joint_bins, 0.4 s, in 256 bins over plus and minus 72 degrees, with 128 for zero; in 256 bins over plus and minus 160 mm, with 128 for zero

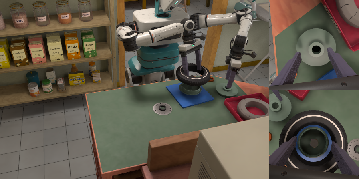R joints 105 11 -78 97 -91 94 63, 448 43 157, 30 13 -95, 39 -92 0, 93. L joints 118 45 -114 92 -71 86 105, 493 259 75, 0 0 -100, 89 -46 0, 72. Torso joints 284. Base. Camera 1494 -623 965, -75 24 -62, 29 96 1

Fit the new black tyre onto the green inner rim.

120 130 122 135 120 122 132 210 128 128 128 128 128 128 128 143 128 128 128 128
